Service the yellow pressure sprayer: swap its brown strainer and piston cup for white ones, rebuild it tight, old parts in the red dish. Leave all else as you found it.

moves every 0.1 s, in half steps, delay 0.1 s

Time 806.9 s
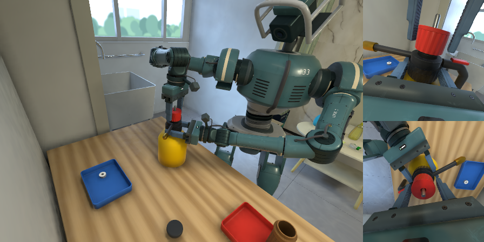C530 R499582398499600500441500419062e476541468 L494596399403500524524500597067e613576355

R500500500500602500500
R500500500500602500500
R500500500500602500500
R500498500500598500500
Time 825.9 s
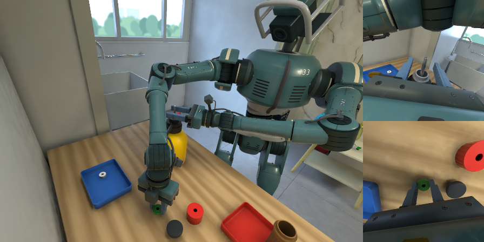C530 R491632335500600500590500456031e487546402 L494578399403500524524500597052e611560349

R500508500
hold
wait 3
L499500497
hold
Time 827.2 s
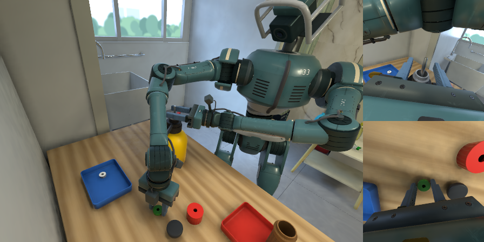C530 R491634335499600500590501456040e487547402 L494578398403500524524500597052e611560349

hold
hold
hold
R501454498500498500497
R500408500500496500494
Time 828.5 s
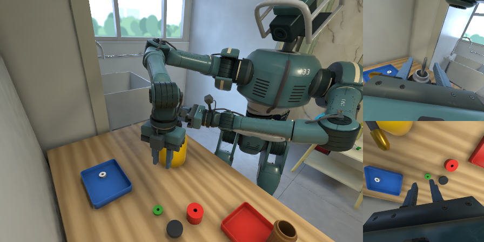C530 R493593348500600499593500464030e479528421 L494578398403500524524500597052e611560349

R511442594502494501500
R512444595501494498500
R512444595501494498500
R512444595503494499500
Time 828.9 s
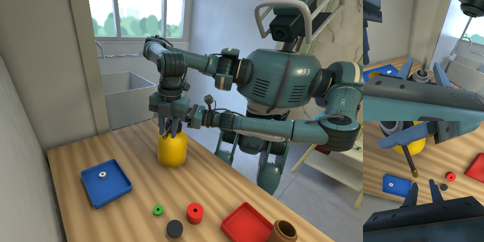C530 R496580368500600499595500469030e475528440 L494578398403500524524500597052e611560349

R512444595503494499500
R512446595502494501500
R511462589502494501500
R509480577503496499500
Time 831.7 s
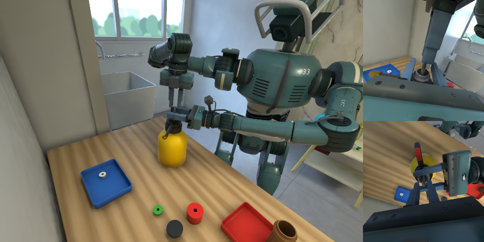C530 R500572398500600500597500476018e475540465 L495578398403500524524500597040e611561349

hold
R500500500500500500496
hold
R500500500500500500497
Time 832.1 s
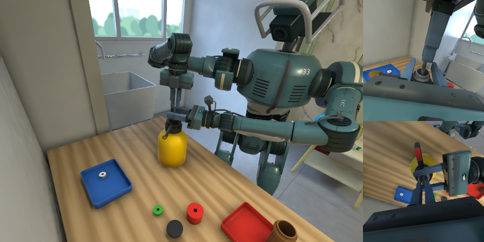C530 R500572398500600500597500476007e475540465 L495578398403500524524500597040e611561349

hold
hold
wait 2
R500468500
R499434502
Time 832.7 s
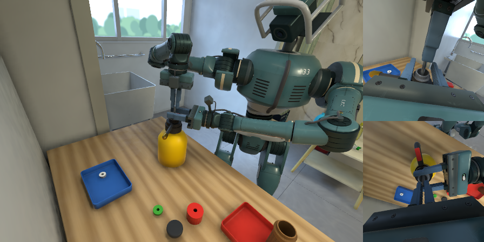C530 R500572398500600500597500476006e475540465 L495578398403500524524500597040e611561349

R500416500
R500416500e501458482
R500428500e507446492
R500438500e510446503
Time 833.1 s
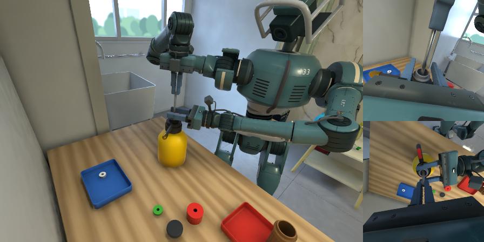C530 R500556398500600500597500476006e475534461 L495578398403500524524500597040e611561349

R500444500e512446503
R500452500e511456504
R500462500e511464504
R500478500e508478502
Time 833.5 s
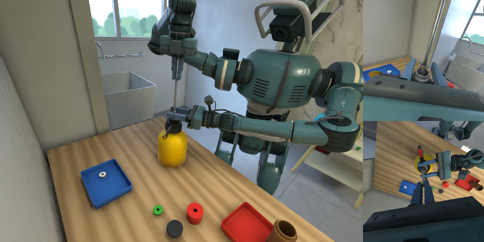C530 R500544398500600500597500476006e477523461 L495578398403500524524500597040e611561349

R500490500
hold
hold
L500500500500500500494
hold
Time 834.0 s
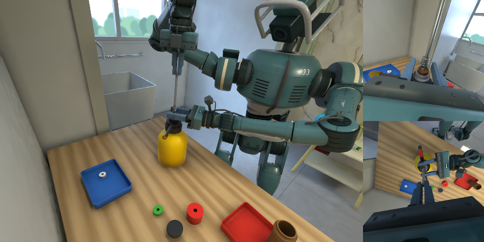C530 R500541399500600500597500476006e478520462 L495578398403500524524500597040e611561349

hold
L500500500500500500494
hold
L500500500500500500494
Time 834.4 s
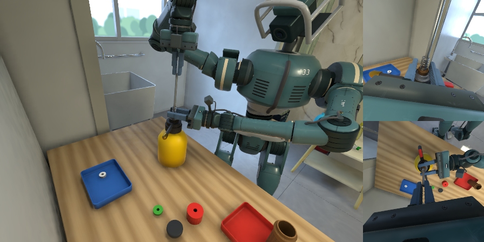C530 R500541399500600500597500476007e478520462 L495578398403500524524500597028e611561349

hold
L500500500500500500494
hold
L500500500500500500494
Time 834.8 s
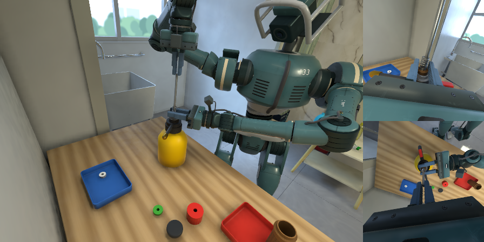C530 R500541399500600500597500476007e478520462 L495578398403500524524500597023e611561349

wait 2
R500526500
R500552500e487544499
R500562500e485554498
R498560499e489548503
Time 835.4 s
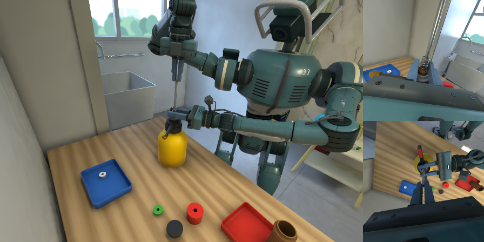C530 R500548399500600500597500476007e477524462 L495578398403500524524500597023e611561349

R500560500e493546505
R499560502
R499560502
R500558500
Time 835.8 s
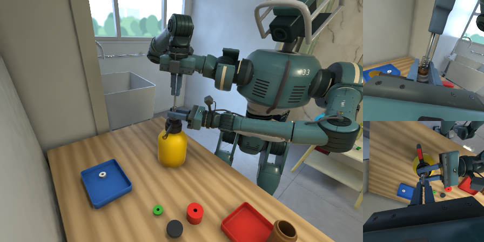C530 R500561399500600500597500476007e475534463 L495578398403500524524500597023e611561349

R500548500
R500532500500500500521
R502516501
hold
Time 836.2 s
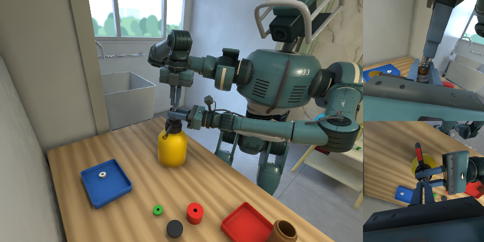C530 R500570399500600500597500476011e475539465 L494578398403500524524500597023e611561349

R500500500
hold
hold
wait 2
R500512500
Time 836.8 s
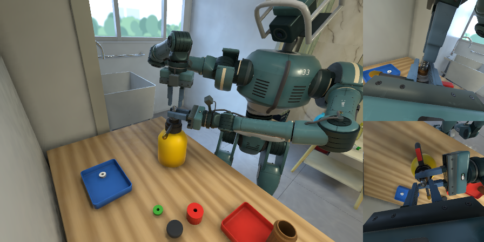C530 R500571399500600500597500476028e475540465 L495578398403500524524500597023e611561349

R500522500500500500496
R499518502
R500506500500500500496
hold
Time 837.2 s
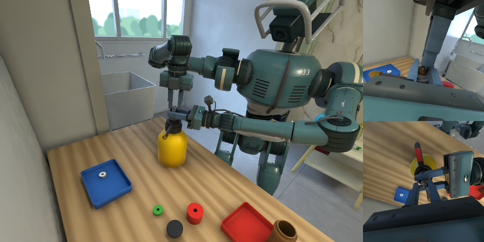C530 R500574399500600500597500476024e475541466 L494578398403500524524500597023e611561349

R500500500500500500496
hold
R500500500500500500496
R500500500
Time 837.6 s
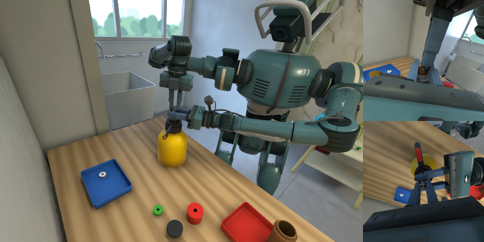C530 R500574399500600500597500476016e475541466 L495578398403500524524500597023e611561349

hold
hold
R500456500
R501412498500500500506
R501392498500502500500
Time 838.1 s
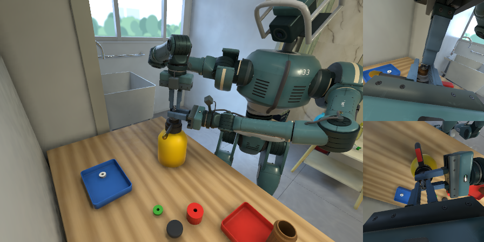C530 R499571399500600500597500476015e475540465 L494578398403500524524500597023e611561349

R498396496500504500500e504440477
R484406479500504500500e508428477
R469426461500506500500e511430472
R454474444e505460464
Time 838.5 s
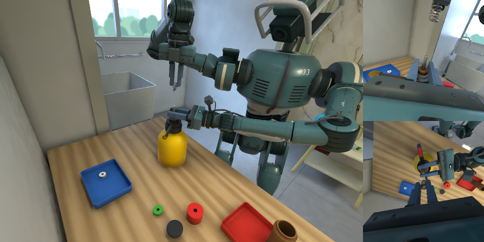C530 R498548397500600500597500474015e476527460 L495578398403500524524500597023e611561349

R443520430500504500500
R442550428500504500500
R450562430499504502500
R465570429499504502500
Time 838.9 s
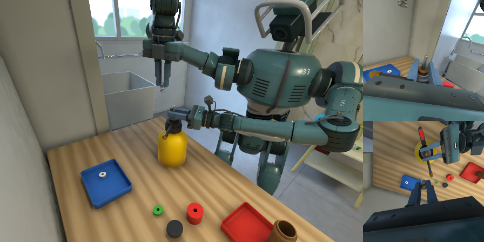C530 R487549384501600501596500471015e476521452 L494578398403500524524500597023e611561349

R480576426499504502500
R502580428497504501500e505492447
R522578430497504501500
R541574436497504501500
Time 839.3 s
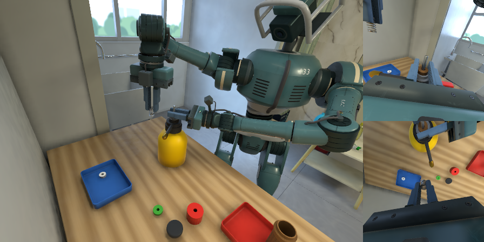C530 R483564368500600501595500467015e477520441 L494579398403500524524500597023e611561349

R556572442498504499500
R564572449498504499500
R565574452498506499500
R557582457e516506440
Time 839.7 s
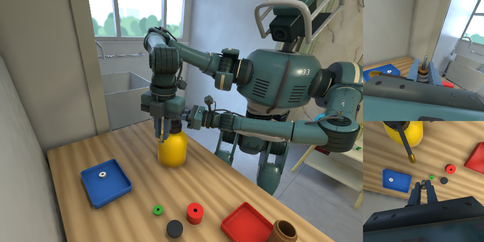C530 R493579356499600500593501464015e479520428 L494578398403500524524500597023e611561349

R548588465500504500500
R537594475500504500500
R526600483498504499500e502552460
R513604489498504499500
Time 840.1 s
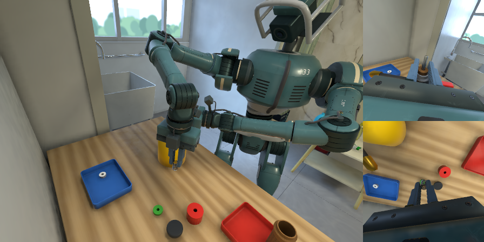C530 R504598348499600501592501461015e482523416 L495578398403500524524500597023e611561349

R505604496498506499500
R503604499498506499500
R502598501
R499568502500502500500
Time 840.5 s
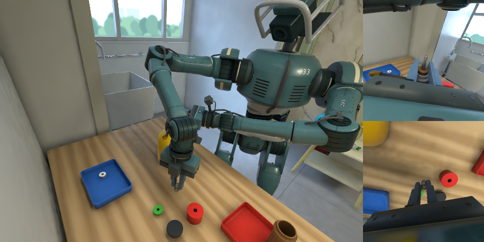C530 R505620346500600500590500457015e482534410 L495578398403500524524500597023e611561349

R499532502
R500514500
R500512500
hold
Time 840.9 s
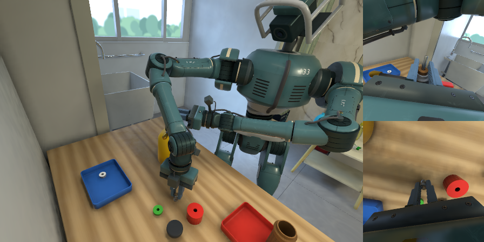C530 R505630346499600500590500456015e483539408 L495578398403500524524500597023e611561349

hold
R500504500500500500512
hold
hold
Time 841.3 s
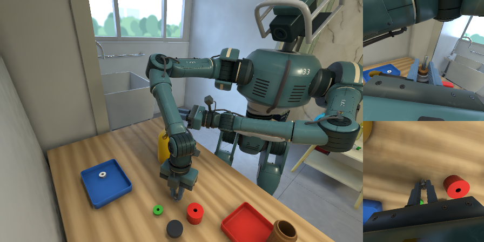C530 R505631346499600500590501456020e483540407 L495578398403500524524500597023e611561349

hold
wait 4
R500498500
hold
hold
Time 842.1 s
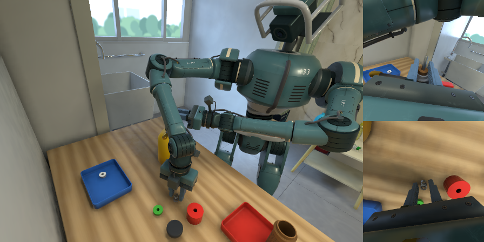C530 R505631346499600500590501456027e483540407 L495578398403500524524500597023e611561349

hold
R498454499500498500500
R498408499500496500503e494456519
R500388500500496500503e494444527
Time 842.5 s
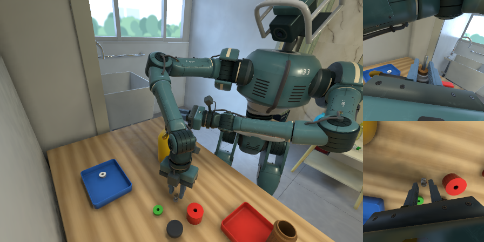C530 R505625346499600500590500457028e483538408 L494578398403500525525500597023e611561349

R500390500500496500500
R500392500
R497390501500496500500
R496392502502496501500
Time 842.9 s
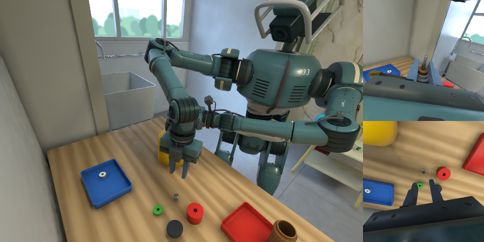C530 R505601346500600499591500460030e482528414 L494578398403500524524500597023e611561349

R493392505502496501500e505458519
R485394510e503460523
R477396517500496500503e500468528
R464402526501496498500e496476535
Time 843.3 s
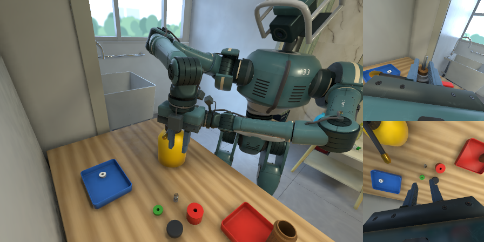C530 R503578348499600500593500462030e482519419 L495578398403500524524500597023e611561349

R452410535502496501500e495480541
R442422545502496501500e491488548
R435434553500496500500e488498553
R434442563500496500500e486504557
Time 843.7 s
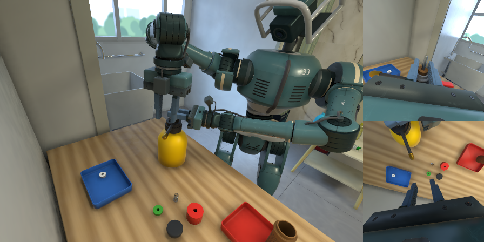C530 R492559356500600500594500465033e481515428 L495578398403500524524500597023e611561349

R442444573
R466442580502498501500
R492442586502496501500
R523446585502496501500
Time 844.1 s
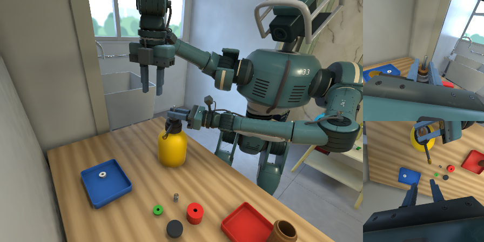C530 R483547372500600500595500468033e478517441 L494578398403500524524500597023e611561349

R544452583502496501500e502498557
R559466582e509486561
R565486579500496500500e510492563
R555530564e496530546
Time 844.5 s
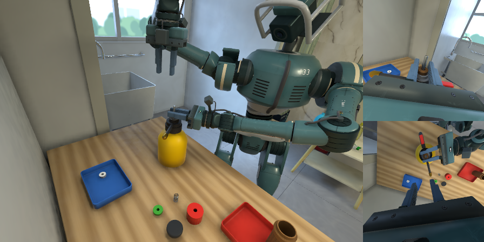C530 R492538390499600500596500471033e478517454 L495578398403500525525500597023e611561349

R540572546503496499500e483568529
R520600525503496499500e482582515
R508610509501496498500e488576516
R503610502
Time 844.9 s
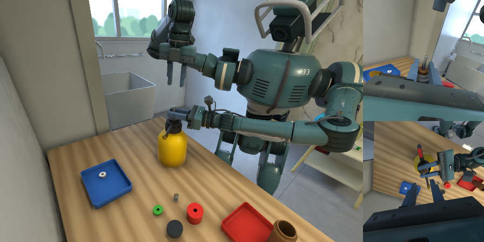C530 R499554398499600500597501474033e476529461 L494578398403500524524500597023e611561349

R500602500500496500500
R500564500
R500522500
hold
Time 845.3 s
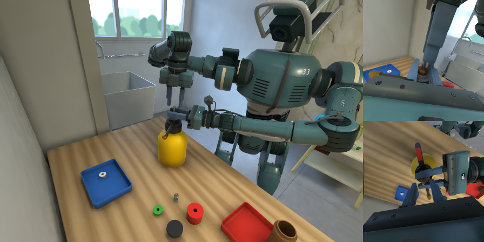C530 R499571399499600500597501476033e475539465 L494578398403500524524500597023e611561349

hold
hold
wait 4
R499510497
R499522497
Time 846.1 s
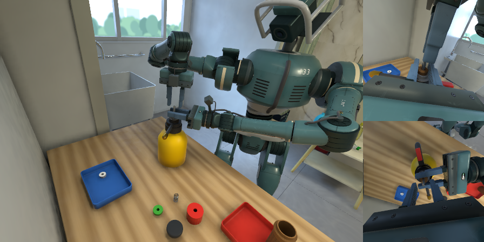C530 R500571399500600500597500476033e475540465 L495578398403500524524500597023e611561349

R499526497
R498520499
R500510500
hold
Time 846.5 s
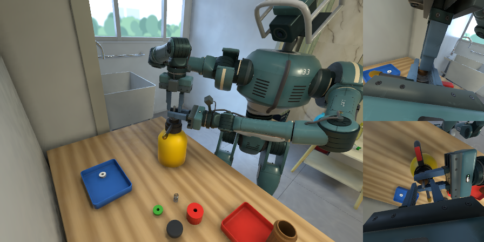C530 R499575398500600500597500476033e475541466 L495578398403500524524500597023e611561349

hold
R500496500
R500490500
hold
